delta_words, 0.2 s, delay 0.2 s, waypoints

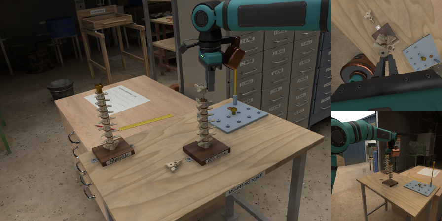R 111 352 884, -3 100 0, -15 0 99, 10. Camera 605, -4 43 90, 99 10 0

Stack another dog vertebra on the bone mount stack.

R down 24 tipright 1 close 10
